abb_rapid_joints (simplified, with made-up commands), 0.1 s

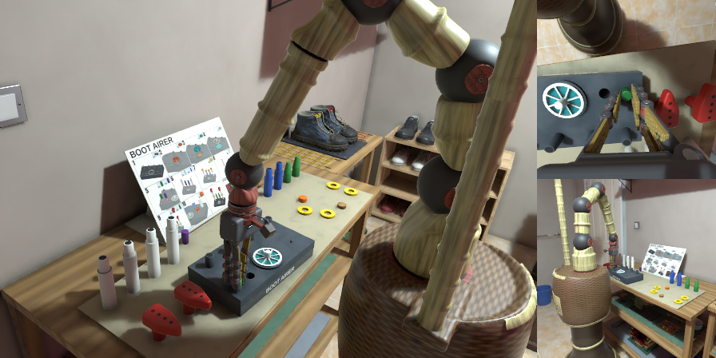R joints -30 6 41 109 9 23 23, 396 228 87, -2 6 -100, 3 100 6, 21. Torso joints 252. Camera -84 816 741, 51 -73 -45, -80 -60 6
MoveAbsJ [-29.6,5.8,41.4,108.6,9.2,23.3,22.8], v10, fine, tool0;
g_MoveTo 21.4;
Set_torso [251.6];

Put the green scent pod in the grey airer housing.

MoveAbsJ [-29.6,5.8,41.4,108.6,9.2,23.3,22.9], v10, fine, tool0;
g_MoveTo 35.0;
